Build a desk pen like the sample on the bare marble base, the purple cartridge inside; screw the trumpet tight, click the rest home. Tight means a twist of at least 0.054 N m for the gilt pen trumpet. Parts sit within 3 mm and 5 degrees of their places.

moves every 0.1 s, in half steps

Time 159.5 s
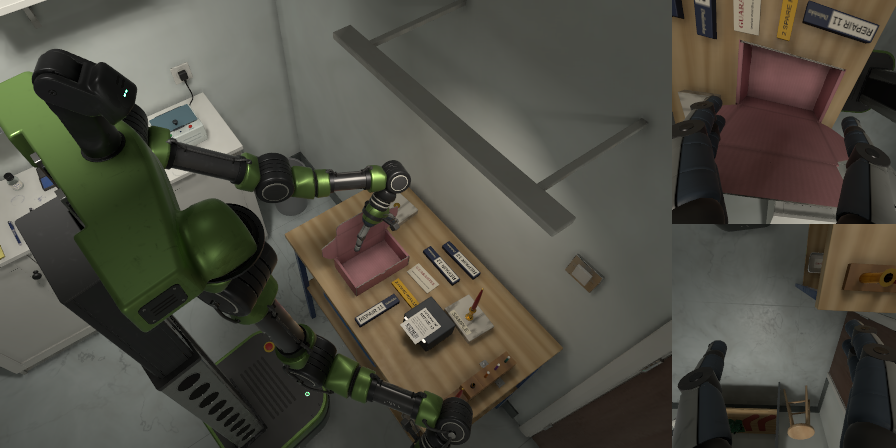C557 R538831289500600500575500566126t500425646i512574647m488574647e471767333 L515814447500600500425500434126t500575645i512426647m488426647e446735441

R497498500t500501500i500499500m500499500 L496498499
R499494504500498500500t500509500i500491500m500491500 L500500500501500496500
R502488507500494500500t500512500i500488500m500488500 L506500500503500489500
R504480513501490499500t500511500i500489500m500489500 L511502500504500476500
R507474518500484497500t500510499i500490499m500490499 L514500497506498465500
R510466527501480496500t500511500i500489500m500489500 L514494497509496453500
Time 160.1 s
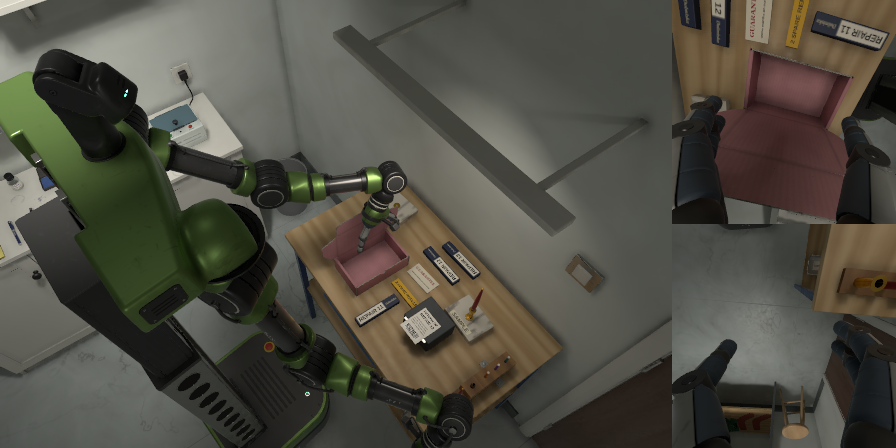C557 R539828291500600500572500570105t500438646i512560647m488560647e470768333 L517814447511599502425510434126t500575645i512426647m488426647e441741440

R515458531501476496500t500511500i500489500m500489500 L510484496512494447500
R518452536503472497500t500512500i500488500m500488500 L504470499512494442500
R519448538503470497500t500511500i500489500m500489500 L497456503512492439500
R522446541503468497500t500511500i500489500m500489500 L485438513512488433500
R522444541504466496500t500511500i500488500m500488500 L475420526513484432500
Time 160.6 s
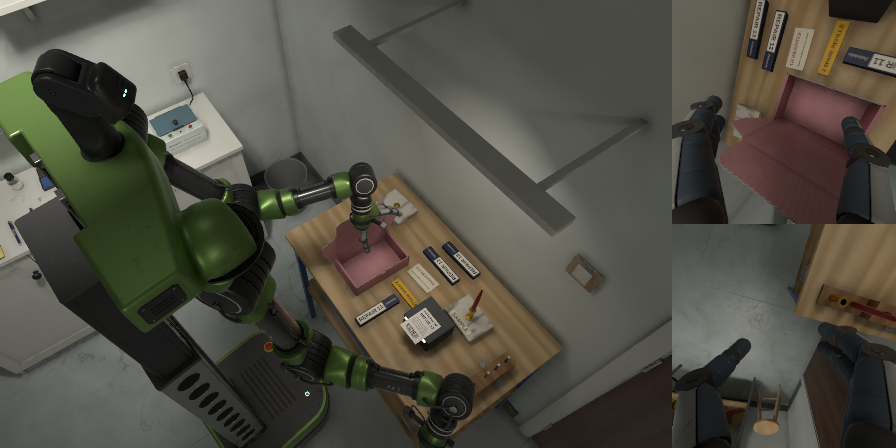C557 R543819298502600502556497583071t500455646i512544647m488544647e469768336 L519807447550586512441544433126t500575645i512426647m488426647e418760435

R522442543504466496500t500512500i500488500m500488500 L461406540513480432500
R521442542504466496500t500512500i500488500m500488500 L453394557513478435500
R522444543503466497500t500508500i500493500m500493500 L446394570512474439500
R522444541504466499500t500511497i500491498m500491498 L443396582512472445500
R523444542504466499500t500504500i500496500m500496500 L442402589512472453500
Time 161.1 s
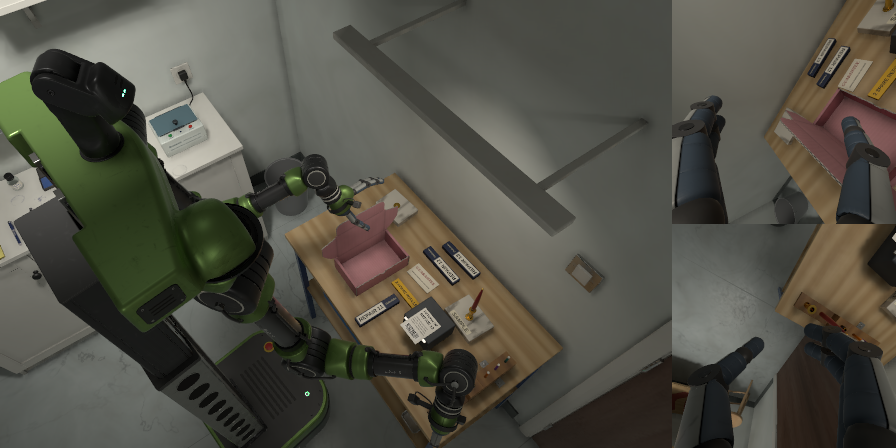C557 R548807307504600505534494594042t500470645i512529647m488529647e469768338 L511786459579554529479569431126t500575645i512426647m488426647e391769431

R523444542506466497500t500511497i500491498m500491498 L439406597512470459500
R523444542506466497500t500521493i500483496m500483496 L440410603512470462500
R522444541506468497500t500505499i500496499m500496499 L438416607512468464500
R520444539504468499500t500493503i500505502m500505502 L435420610512468467500
R518450536504470499500t500486505 L434424611512468470500
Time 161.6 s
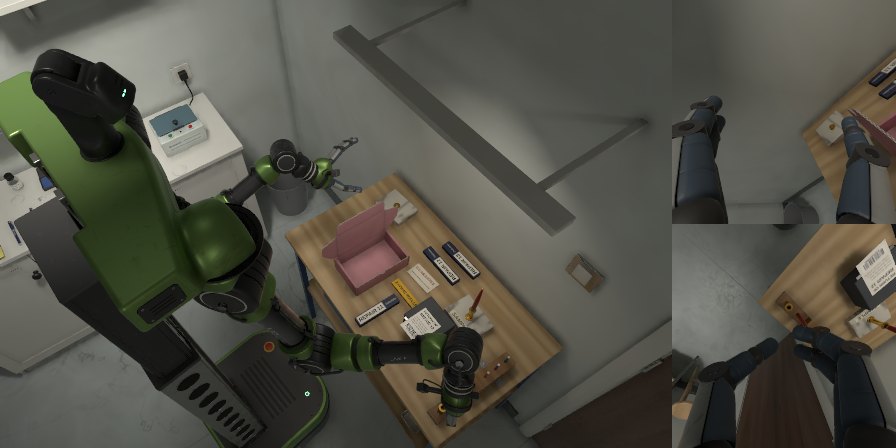C557 R553796315503599509512490599015t500485642i512517644m488517644e473767339 L500768479582530549510576436126t500575645i512426647m488426647e379771429

R516456532504474499500 L435430610511468474500
R515462528504478499500 L437436606511468477500
R510470521501484499500i500501500m500501500 L445446591510472481500
R506478517501488499500 L456460571508480486500
R503484511501492499500 L473474546506486491500
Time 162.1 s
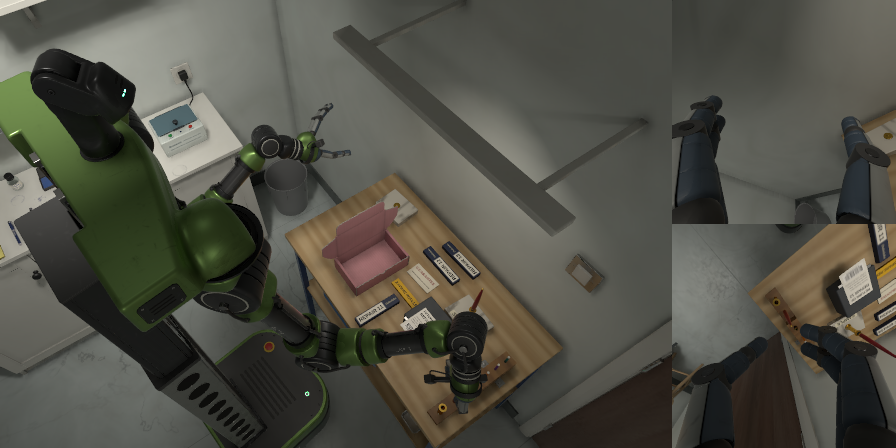C557 R557788322502599512495488599036t500473646i512526647m488526647e476766340 L487754501573512567537576447126t500575645i512426647m488426647e376771428

L483486523
R499494501500498500500
L496498501
hold
hold
hold
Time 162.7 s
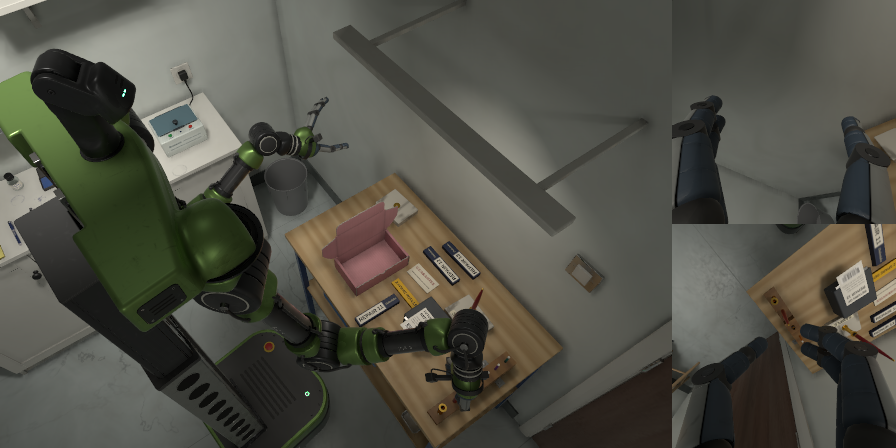C557 R557787323502599512492488599036t500473646i512526647m488526647e477766340 L485752505570509571541576450126t500575645i512426647m488426647e376771428

hold
R496498499 L494498500
R494496500
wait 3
R497500500 L497500500
R497508500e500508500 L497508500e500510500
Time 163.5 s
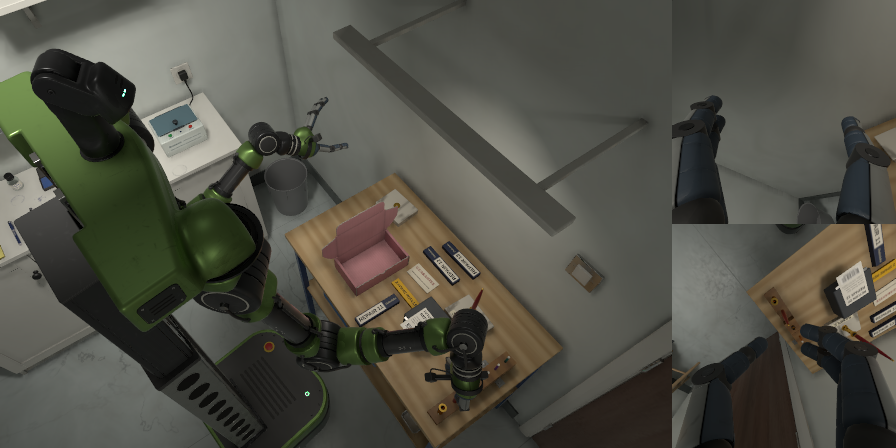C557 R557787323502599512492488599036t500473646i512526647m488526647e477766340 L484752505570509571541576450126t500575645i512426647m488426647e376771428

R496522499e500524500 L497522500e500524500
R496538499e500540500 L496540499e500540500
R497554500e497550500 L497556500e497550497
R497560500e497554500 L497562500e497552497
R497560500e497554500 L497562500e497552497
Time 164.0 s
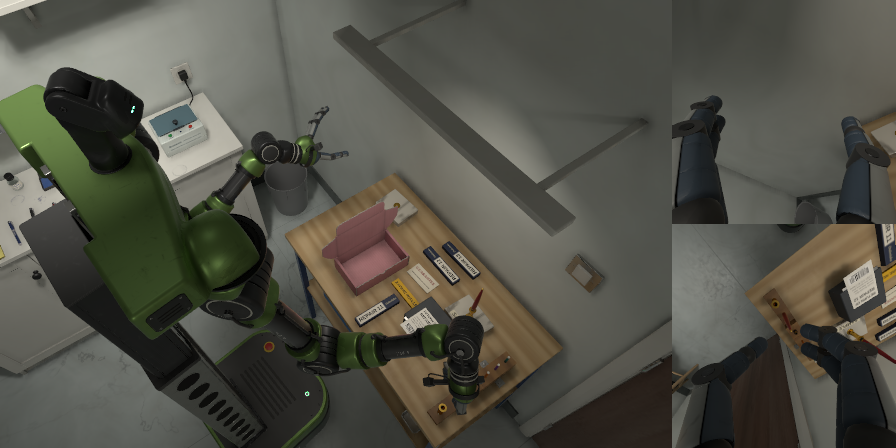C557 R557797323502599512492488599036t500473646i512526647m488526647e476774340 L485762505570509571541576450126t500575645i512426647m488426647e376779428

R497554500e500552500 L496554501e499552499
R497550500e500552500 L496550501e500552500
R497548500e503552500 L496546501e501552501
R497548500e503552500 L497548500e501552501
R497548500e503552500 L497548500e501552501
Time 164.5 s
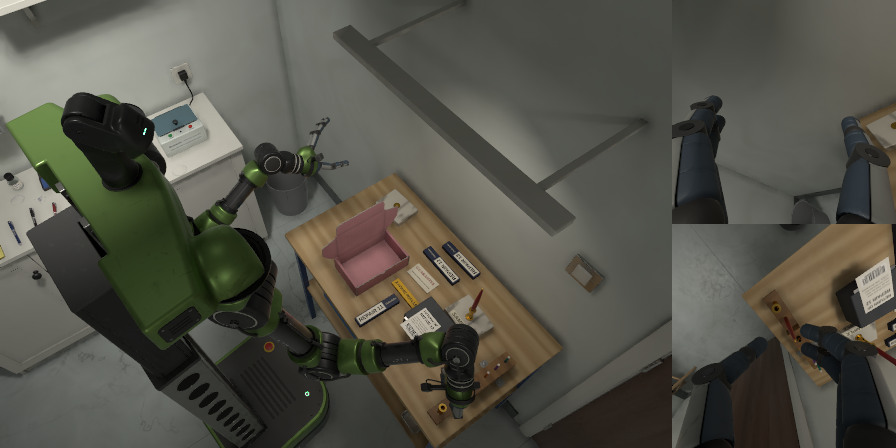C557 R557808323502599512492488599036t500473646i512526647m488526647e476785340 L484773505570509571541576450126t500575645i512426647m488426647e376790428

R497550500e500552500 L497550500e500552500
R497544500e503550500 L497544500e503552503
R497532500e506544500 L497532500e504546504
hold
hold
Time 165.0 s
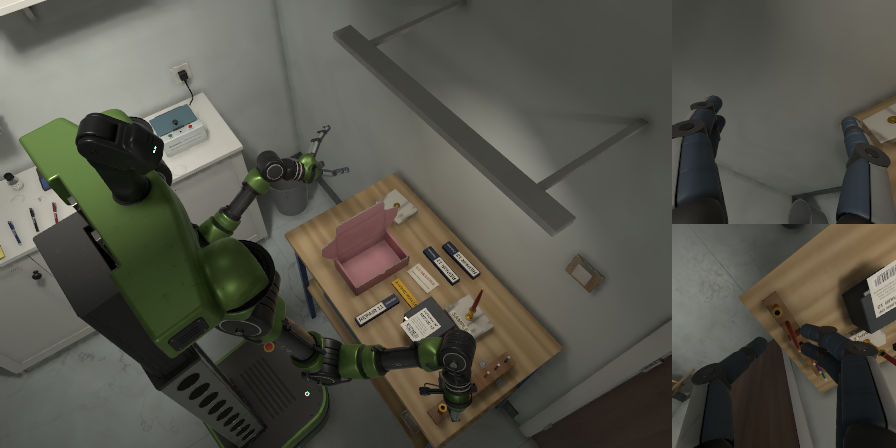C557 R557816323502599512492488599036t500473646i512526647m488526647e476795340 L484780506570509571541576450126t500575645i512426647m488426647e376800428

hold
hold
R487522502
R479550502501500501500
R479592502500502503500
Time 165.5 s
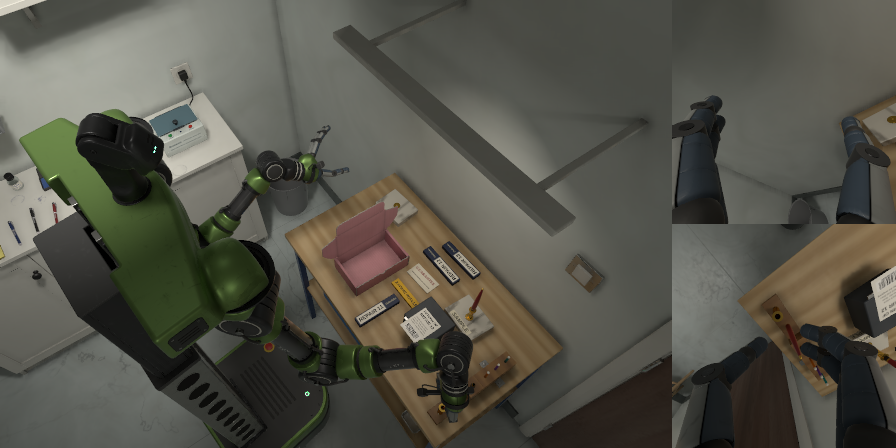C557 R556819323502599513492488599036t500473646i512526647m488526647e474795340 L484780505570509571541576450126t500575645i512426647m488426647e376800428

R486618500501502504500
R504628499501504504500
R521618495503502503500
R523598497
R513578498
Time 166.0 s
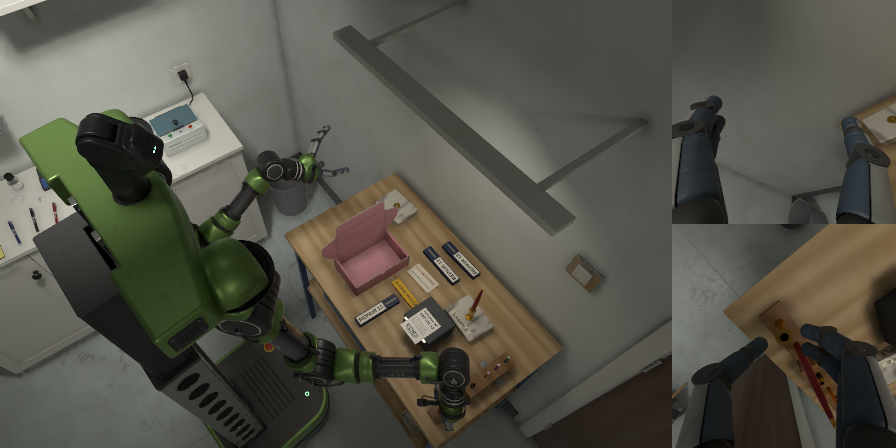C557 R557843322499599514494486599036t500473646i512526647m488526647e471796340 L484780506570509571541576450126t500575645i512426647m488426647e376800428

R503560500
R497548500t500505500i500495500m500495500
R497530500i500494500m500494500
R497516500t500506500
Rt500506500i500494500m500494500
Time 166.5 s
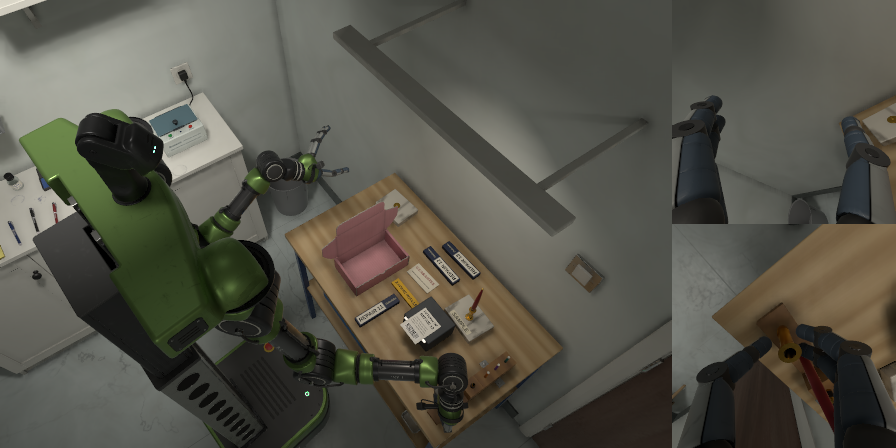C557 R558853322499599514494486599027t500478646i512521647m488521647e471796340 L484780505570509571541576450126t500575645i512426647m488426647e376800428

Rt500506500i500494500m500494500
Rt500506500i500494500m500494500
Rt500506500i500494500m500494500
Rt500506500i500494500m500494500
Rt500506500i500494500m500494500
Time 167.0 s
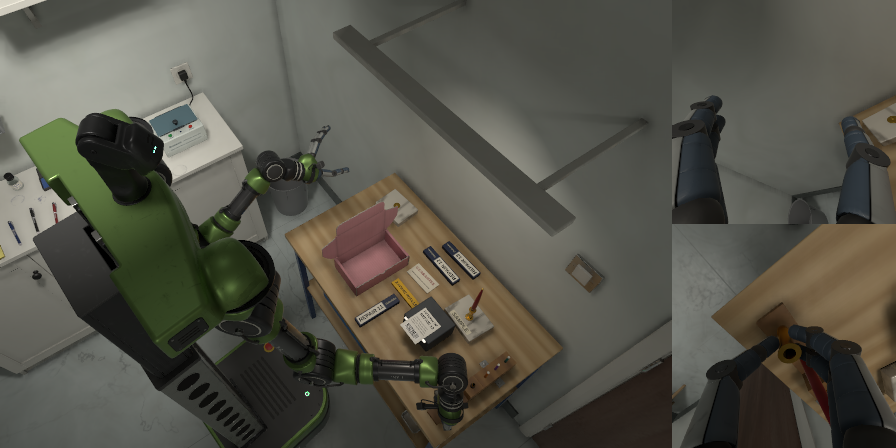C557 R558853322499599514494486599009t500487646i512513647m488513647e471796340 L484780506570509571541576450126t500575645i512426647m488426647e376800428

Rt500506500i500494500m500494500
Rt500500499i500494499m500499499
Rt500504498i500497498m500496498
Rt500507497i500496498m500494497
Rt500510496i500496497m500493497
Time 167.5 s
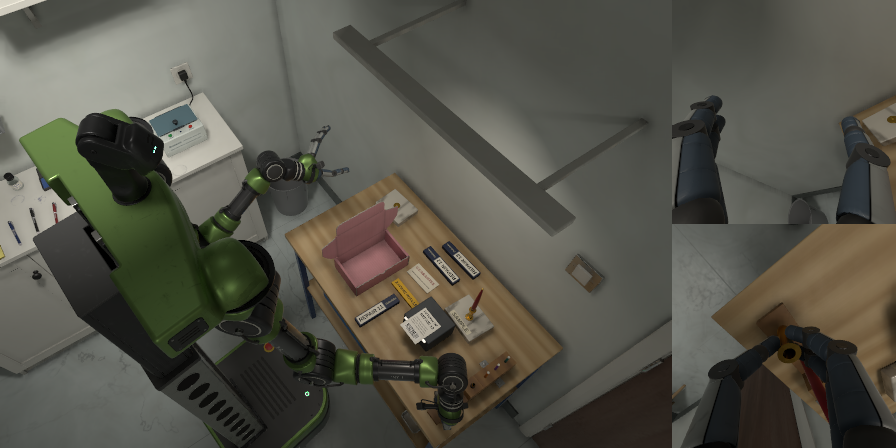C557 R558853322499599514494486599005t500488646i512510647m488511647e471796340 L484780505570509571541576450126t500575645i512426647m488426647e376800428

Rt500508497i500496498m500494498
Rt500506497
hold
hold
R497476500
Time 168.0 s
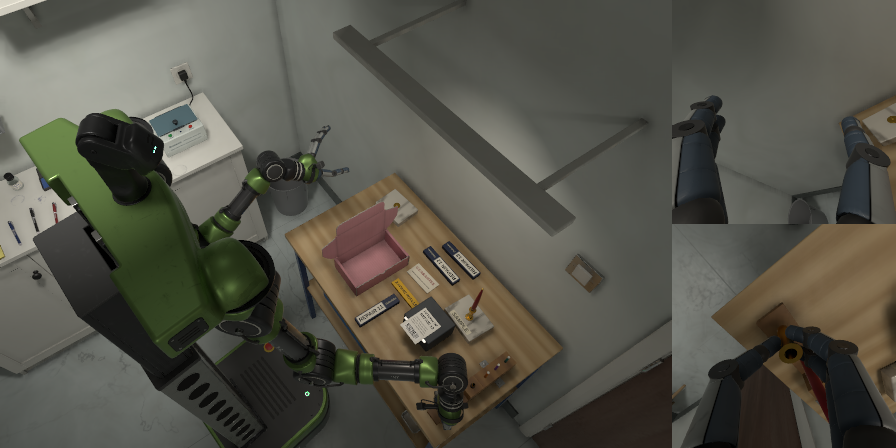C557 R558853322499599514494486599005t500489645i512510646m488511647e471796340 L484780505570509571541576450126t500575645i512426647m488426647e376800428

R497454500
R497426500
R497408500
R499398499t500507498i500495498
R499398499t500508497i500494498m500493497
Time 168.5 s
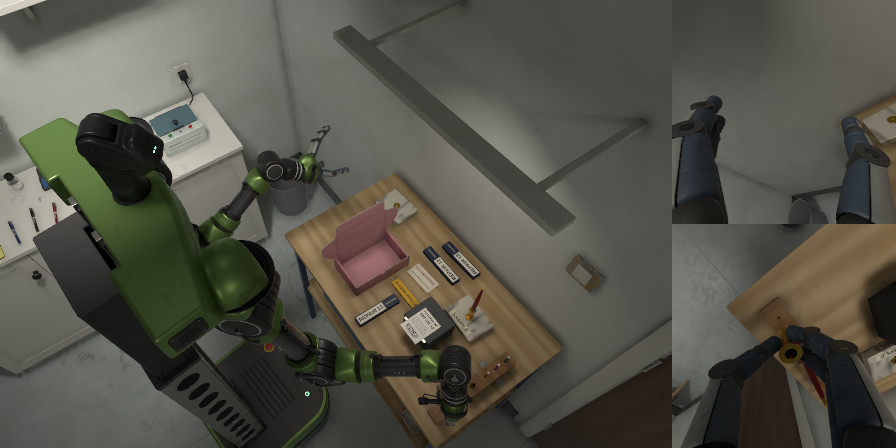C557 R558837322500599514494486599005t500489645i512510646m488511647e472796340 L484780505570509571541576450126t500575645i512426647m488426647e376800428

R497412500t500509497i500493498m500492497
R497430500
R499458501
hold
R497494500
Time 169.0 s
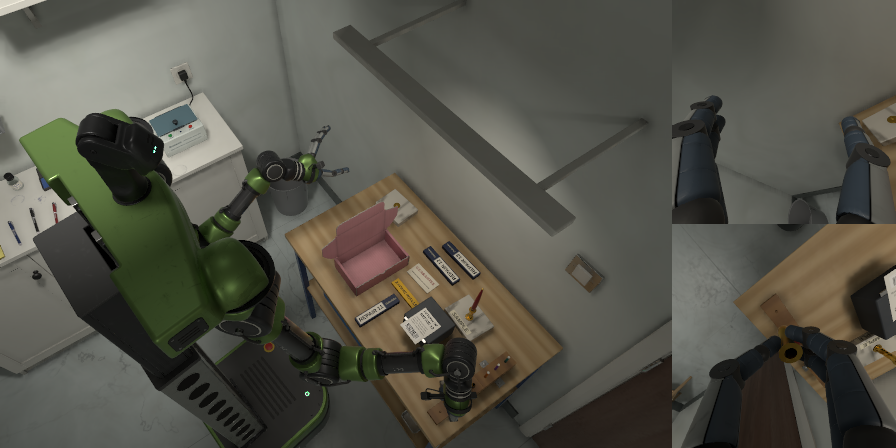C557 R558826322499599514494486599004t500490645i512510647m488511647e475795340 L484780505570509571541576450126t500575645i512426647m488426647e376800428

hold
hold
R497478500 L493488510506496500500
R497456500 L491474524511492503500
R493432504497500497500 L487456543520488508500
R486418512494496494500 L484442557524484512500
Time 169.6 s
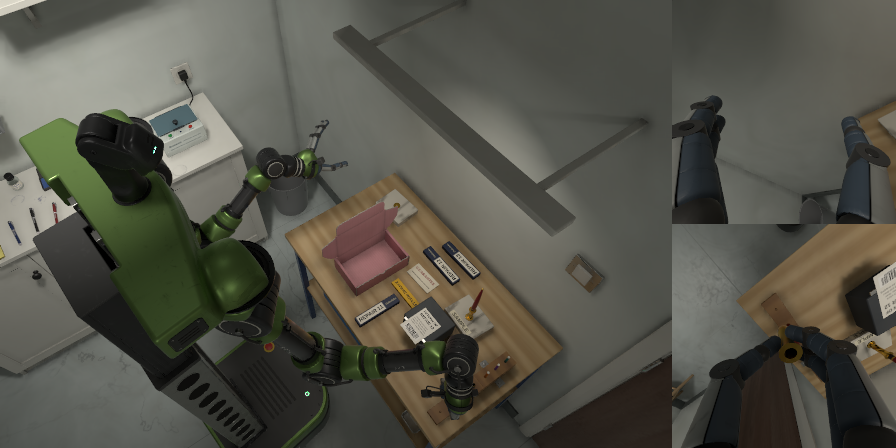C557 R558820322500599514494486599004t500490645i512510647m488511647e477795340 L483777509568506573541580456126t500575645i512426647m488426647e378800429

R472402526486490486500 L481434565529480514500
R458390540480486478500 L480434564526478514500
R444382552473482471500 L483446553521482512500
R439382555471480467500 L485458538516486510500
R439388555471480467500 L489476523
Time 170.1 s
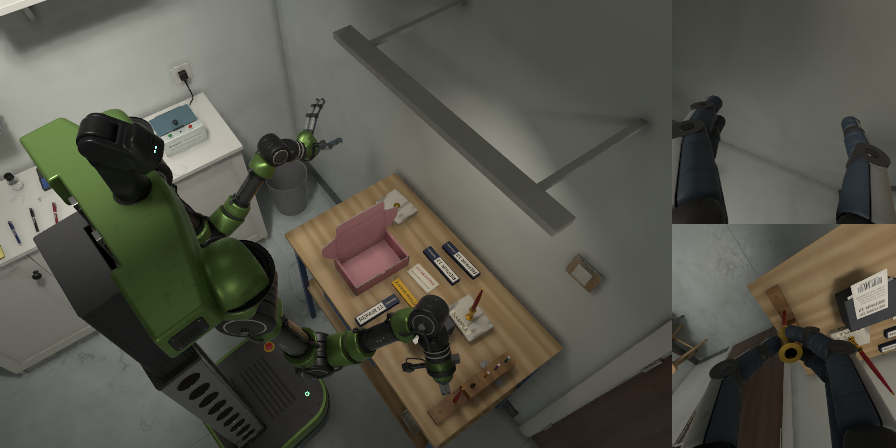C557 R549795331518598497482506598004t500490645i512510647m488511647e471797344 L480764522557498582537590476126t500575645i512426647m488426647e386799436

R443398551474482469500
R453420540480484475500
R465442527487488482500
R480468514493494490500
R490484507
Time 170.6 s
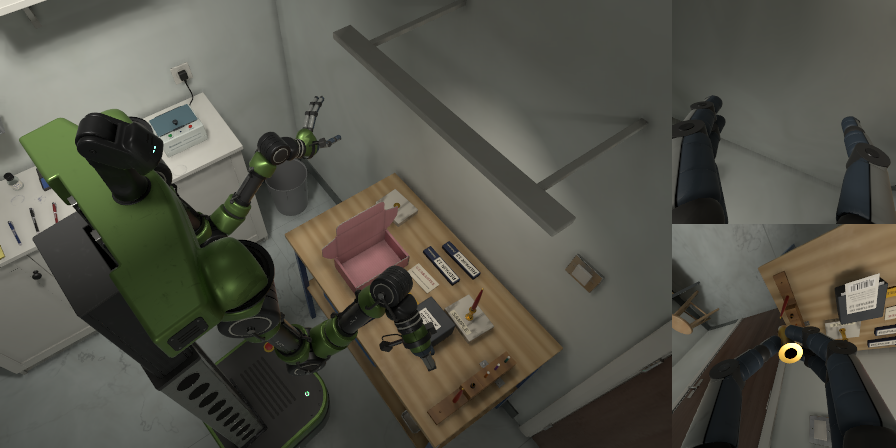C557 R541781338533593488475521595004t500490645i512510647m488511647e464798347 L480764523556498583537590477126t500575645i512426647m488426647e387798436

R496496501499498499500
hold
L499498499
hold
hold
hold
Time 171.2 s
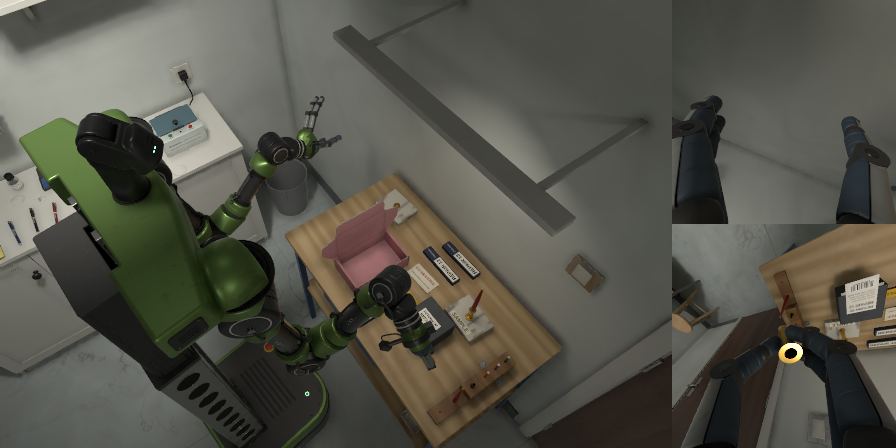C557 R541781338534593488474522594004t500490645i512510647m488511647e463798347 L480764522556498583537590477126t500575645i512426647m488426647e387798436

B502506506
B505517515
R496496504 B508529527
B511540537
B513550546
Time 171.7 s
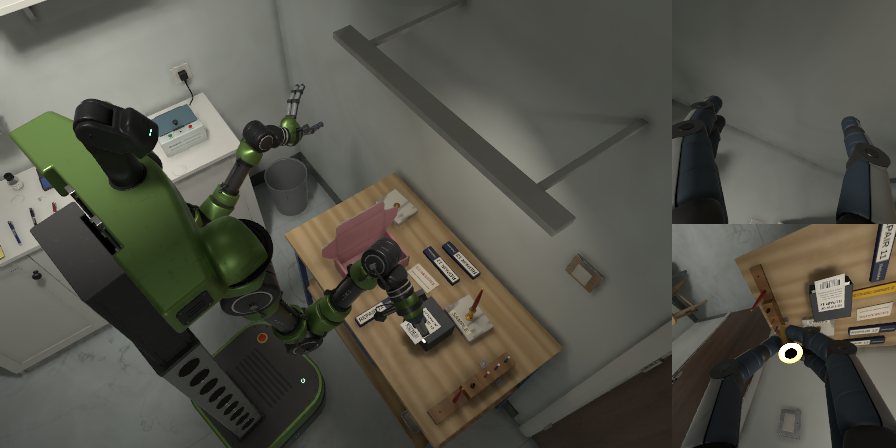C557 R538781363535593491466521592004t500490645i512510647m488511647e460798363 L460763541548498588538590481126t500575645i512426647m488426647e377798446

B515557551
B516562556
L497496494 B516564559
B516563559
B515560556
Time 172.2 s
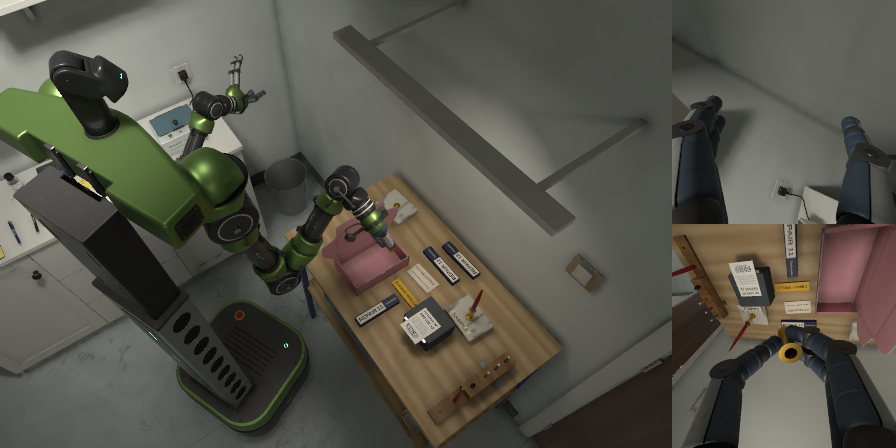C557 R519781424536593498448522583004t500490645i512510647m488511647e444798405 L406764582529498596542590489126t500575645i512426647m488426647e346798470

B514556551
B513549545
B511539537
B508528527
B504516515
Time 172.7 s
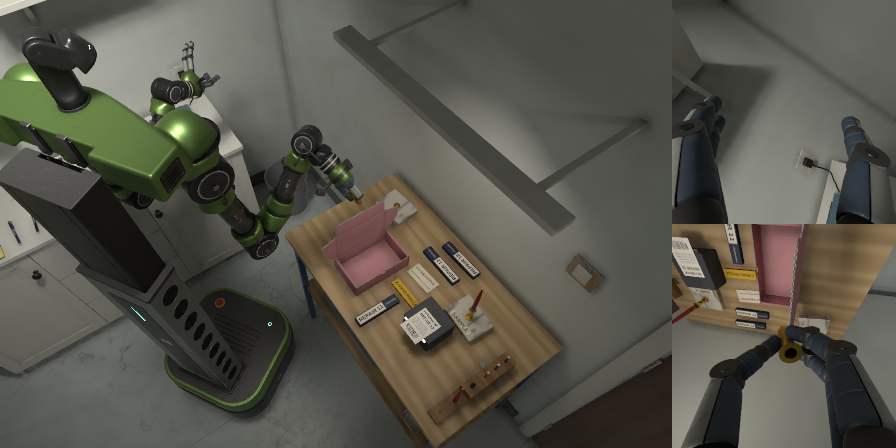C557 R499781461536593503437522574004t500490645i512510647m488511647e426798434 L365764601516498599543590495126t500575645i512426647m488426647e319798483

hold
hold
hold
hold
hold
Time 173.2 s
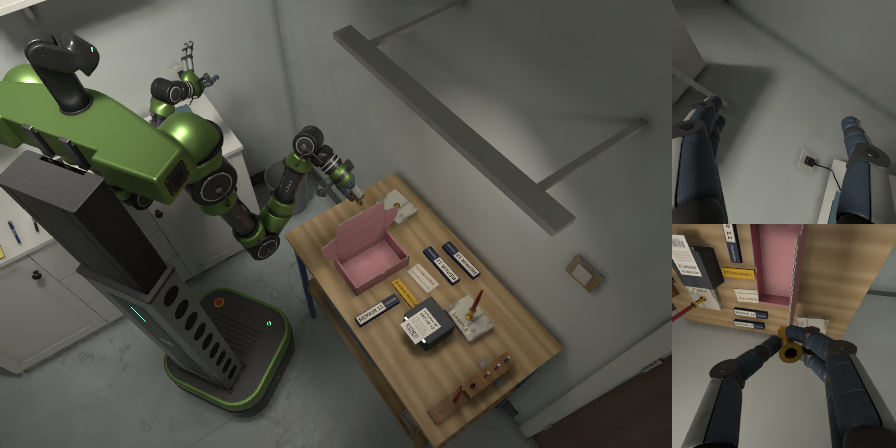C557 R500781460536593504437521574004t500490645i512510647m488511647e425798435 L366763600515498599543590495126t500575645i512426647m488426647e318798483

hold
hold
hold
hold
hold
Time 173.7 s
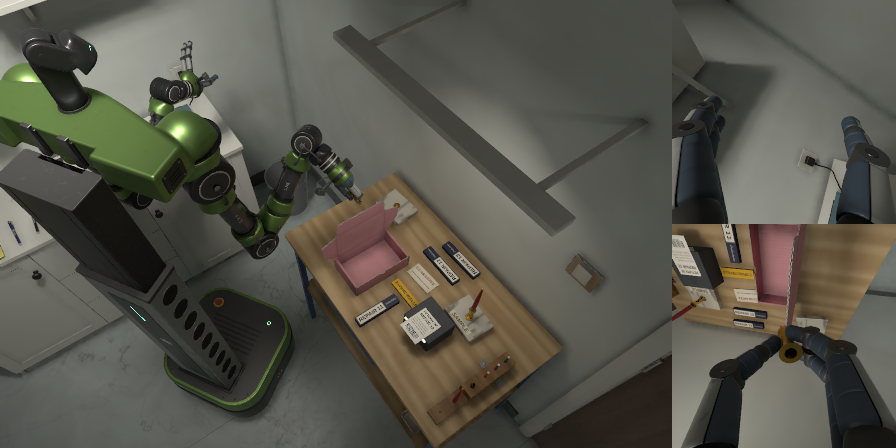C557 R499781460536593503437522574004t500490645i512510647m488511647e425798435 L365764601515498599543590495126t500575645i512426647m488426647e318798483

hold
hold
R506504517500490503500
R516514538502480507500
R535532564500466514500
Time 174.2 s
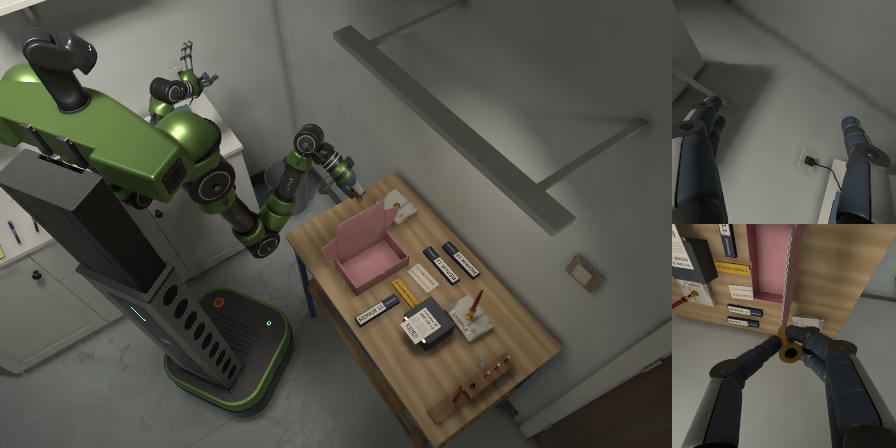C557 R501783464533594506431520570004t500490645i512510647m488511647e426798436 L365764601515498599543590495126t500575645i512426647m488426647e318798483

R548546583500454520500
R560562594500446523500
R564572598499442524500
R568582594496440524500
R572586589495440523500
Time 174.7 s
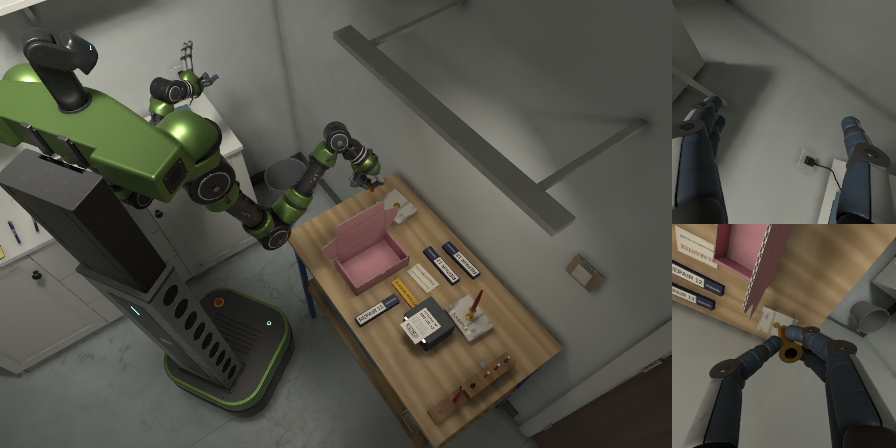C557 R514797484512598512407507537004t500490645i512510647m488511647e434795441 L365764601515498599543590495126t500575645i512426647m488426647e318798483

R572594584493440521500
R575600578492442520500
R573606571490444519500
R573610565489446517500
R570614557489450514500
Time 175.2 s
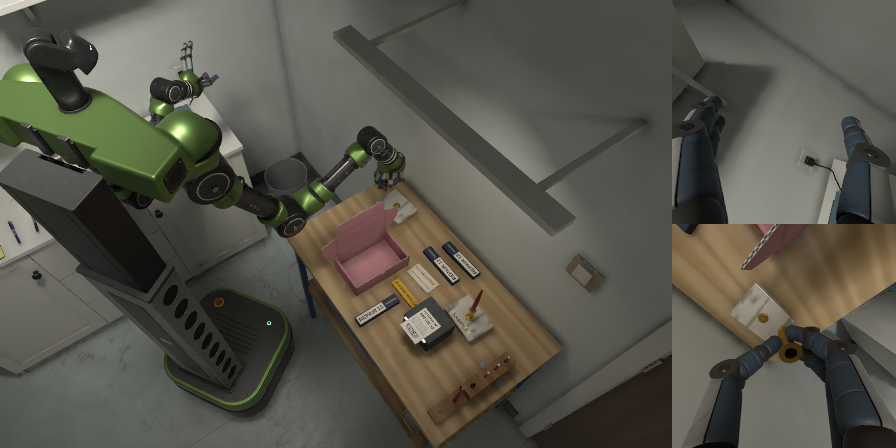C557 R528817499494600506400494500004t500490645i512510647m488511647e447789448 L365764601515498599543590495126t500575645i512426647m488426647e318798483

R566616550489454512500
R554612536490462507500
R540602525493472504500
R521582512496484501500
R510560504500492500500
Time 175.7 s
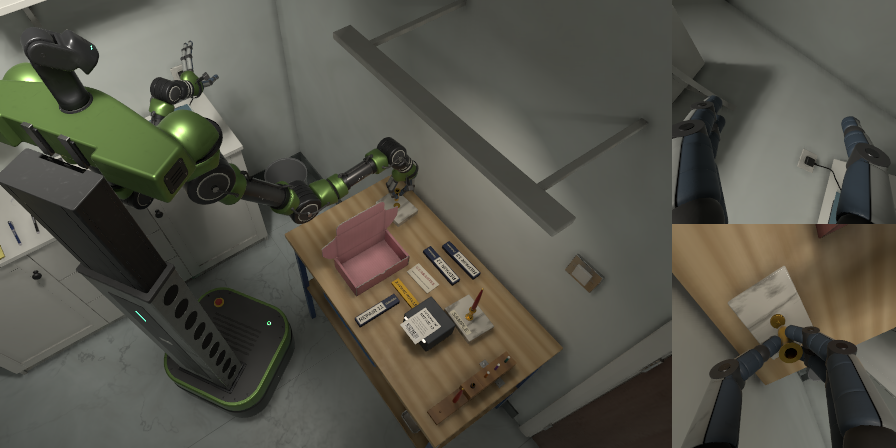C557 R539842507486599496404486475004t500490645i512510647m488511647e458781455 L366764601515498599543590495126t500575645i512426647m488426647e318798483

R500534500
R499514499
hold
hold
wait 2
R500502500499500499500
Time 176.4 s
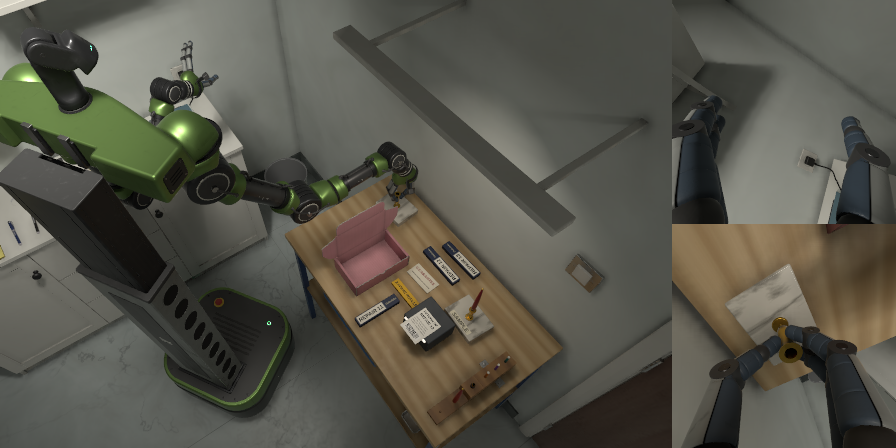C557 R539845507487599497404486474004t500490645i512510647m488511647e458781455 L365764601515498599543590495126t500575645i512426647m488426647e318798483

R500506500496500499500
R500508500
R500508500
R499508499
R499508499
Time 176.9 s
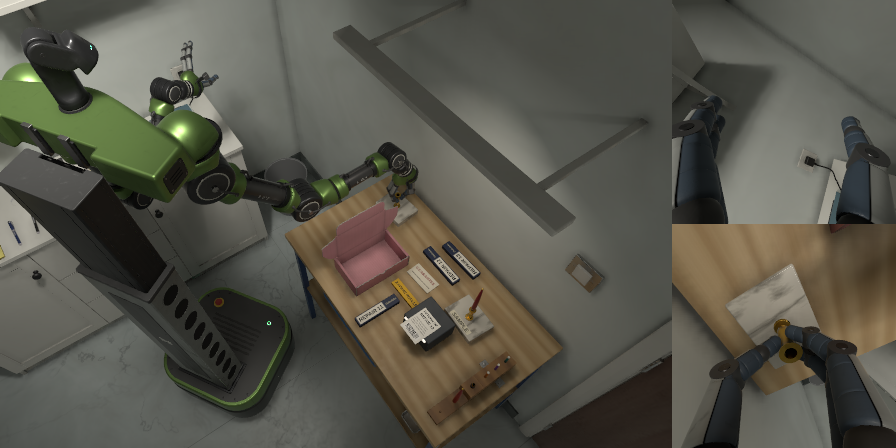C557 R540847507487599495404486475004t500490645i512510647m488511647e459780456 L365764601515498599543590495126t500575645i512426647m488426647e318798483

R497508497
R497508497
hold
Rt500507497m500493498
R497498500t500508496m500492497
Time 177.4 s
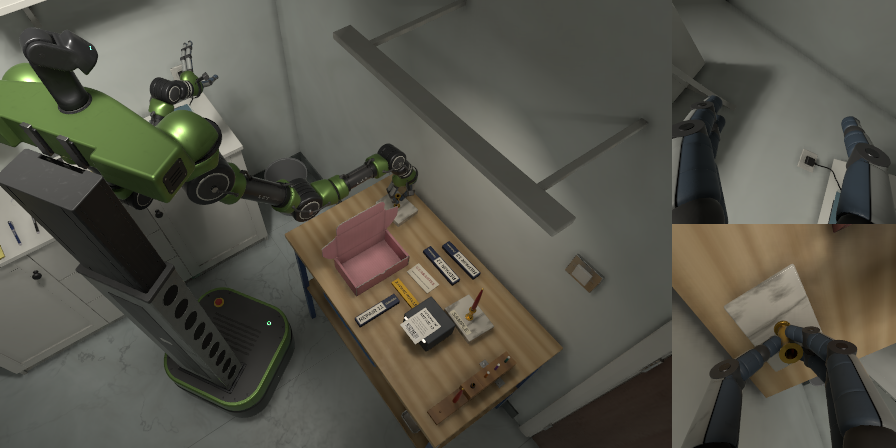C557 R540848507487599495404486475004t500490645i512510647m488511647e459780456 L365764601515498599543590495126t500575645i512426647m488426647e318798483

hold
hold
Rt500508497
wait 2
R497498497500526503500t500509496i500493497
R499498496500558506500t500510496i500492497m500491497
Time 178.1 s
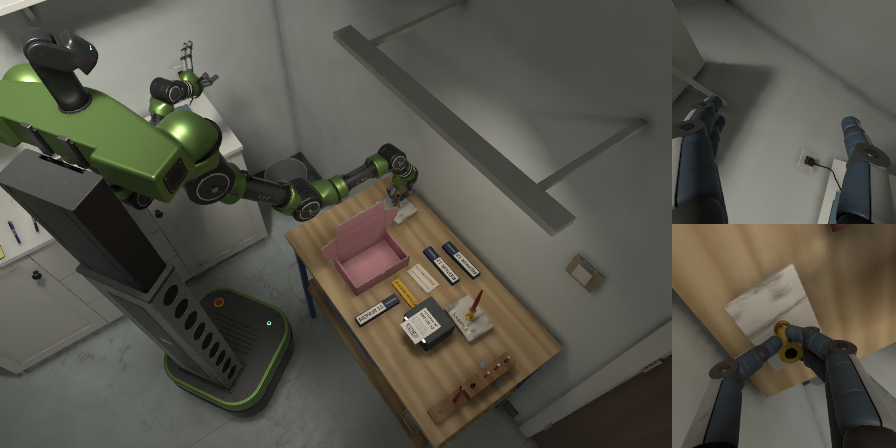C557 R540848507487599495404486475004t500490645i512510647m488511647e459780456 L365764601515498599543590495126t500575645i512426647m488426647e318798483

R498498493502596510500
R498498493504624513500
R497500492506642514500
R496500490507648513500i500493497
R494498492510650510500
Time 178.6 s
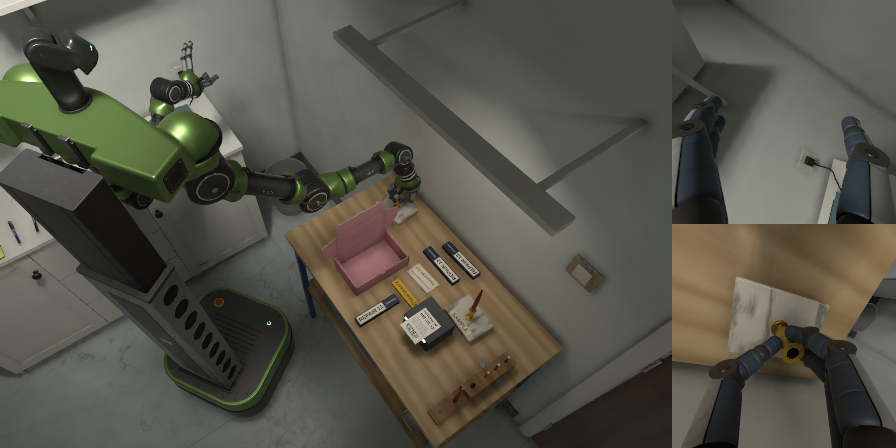C557 R540848506481597514421476557003t500490645i512510647m488511647e466773460 L366763601515498599543590495126t500575645i512426647m488426647e318798483

R491498492511652508500
R490498496509652506500
R489498497504652504500
R489498500501650501500
R490498502500650500500
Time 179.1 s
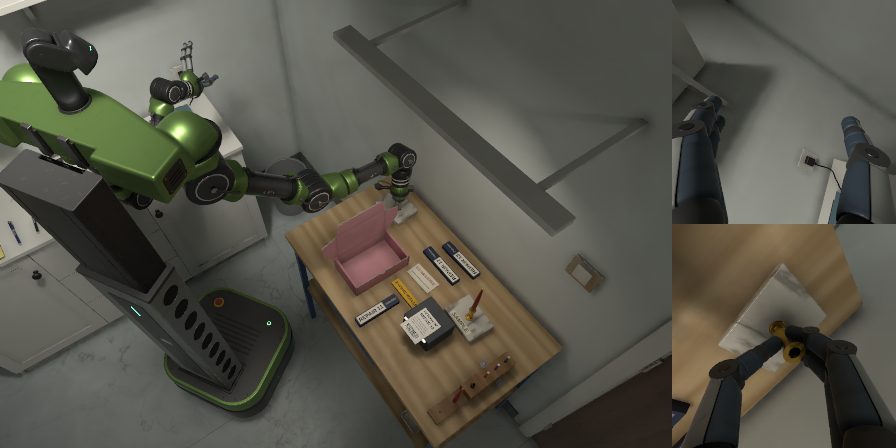C557 R539848505502595530505470595003t500490645i512510647m488511647e467773459 L365763600515498599543590495126t500575645i512426647m488426647e318798483

R490498504500650500500
R492498506501650501500
R494498506501650501500
R496498507503650503500
R499498507503652503500
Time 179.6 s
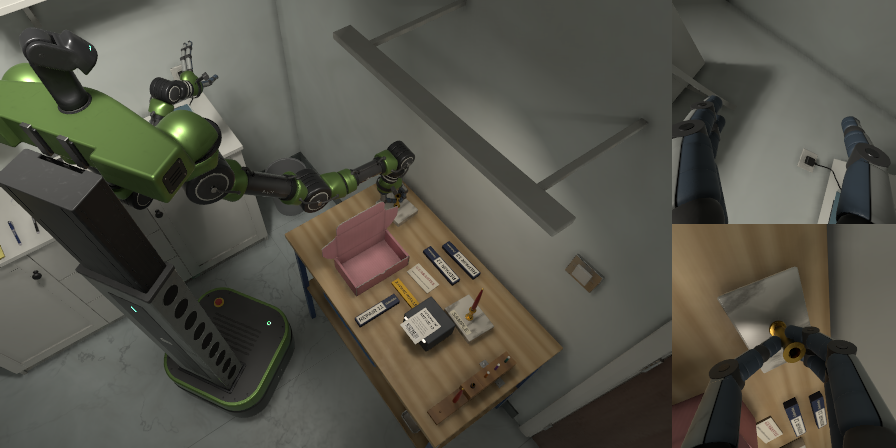C557 R537848506529595509591470530003t500490645i512510647m488511647e466773460 L365764601515498599543590495126t500575645i512426647m488426647e318798483

R500498508501652501500
R502498507501652501500
R504498507503650500500
R506498506503650500500
R506498503503652500500
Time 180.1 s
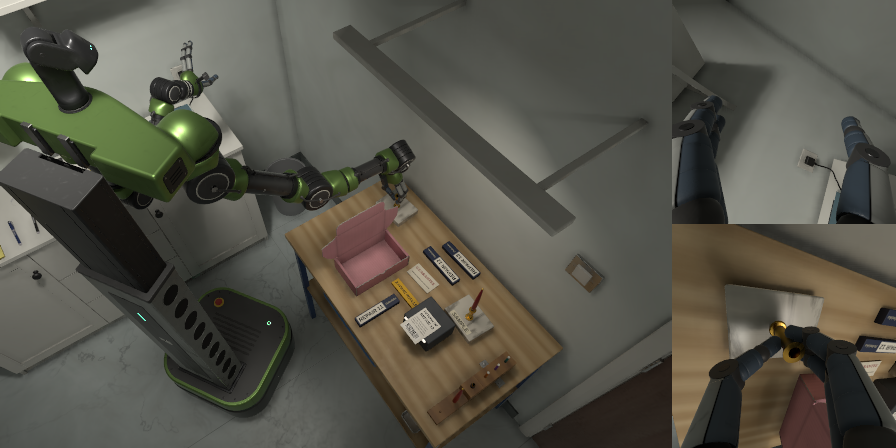C557 R538848507521595479568470433003t500490645i512510647m488511647e467772461 L365764601515498599543590495126t500575645i512426647m488426647e318798483

R507498501501652499500
R507500498501652499500
R508498497501650499500
R507498496501648499500
R506498494501628499500
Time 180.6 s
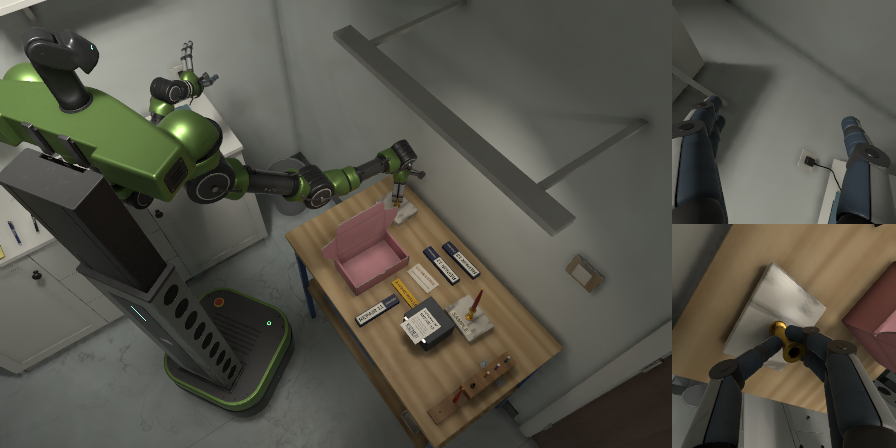C557 R539848508490595472471470409003t500489645i512510647m488511647e468771461 L366764601515498599543590495126t500575645i512426647m488426647e318798483

R503498494501604499500
R501498496500564497500
R499498496500532497500
hold
hold
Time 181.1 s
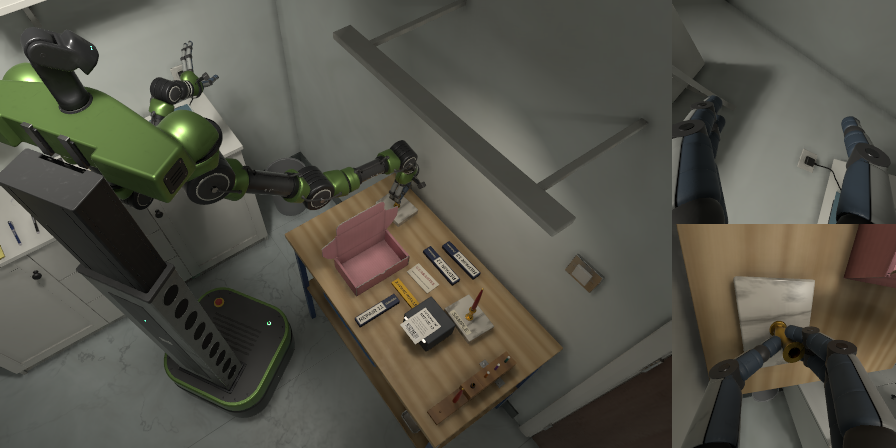C557 R540848507479596480432471432003t500490645i512510647m488511647e468771460 L365764601515498599543590495126t500575645i512426647m488426647e318798483

hold
Rt500508497i500494497m500493497
R497498497500492500500t500503499i500498499m500498499
R496500499500472500500t500499500i500501500m500501500
R494500500499444501500t500498500i500502500m500502500
R492500500497408500500t500497500i500503500m500503500
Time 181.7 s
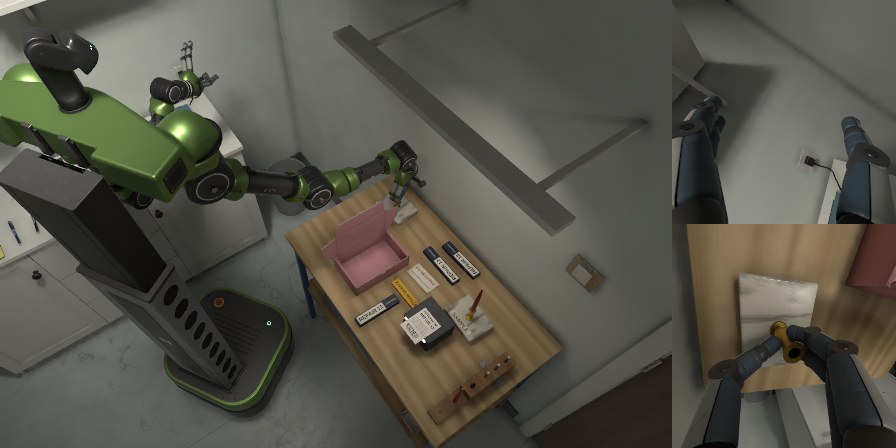C557 R540849507482596477442471424007t500488645i512511647m488512647e468771461 L365764601515498599543590495126t500575645i512426647m488426647e318798483

R489500500500380500500t500496500i500504500m500504500
R489500500500364500500t500494500i500506500m500506500
R489498500501358501500t500494500i500504500m500504500
R490496499501356501500t500496500m500502499
R490496496501354501500t500499500
